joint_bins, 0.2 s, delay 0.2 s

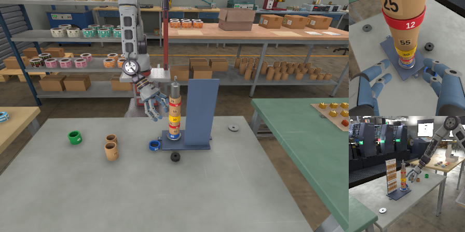R joints -3 33 120 -88 -32 133, 865 164 858, 37 55 -75, 83 -56 0, 71, tips 18 -44 147, 18 44 146, -18 44 147, -18 -44 147. Torso joints 349. Base. Camera 1618 167 1368, -82 6 -57, 5 100 2

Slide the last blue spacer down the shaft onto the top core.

132 141 105 87 113 142 145 128 128 128 128 128 128 128 128 128 128 128 128 128 128 128 128
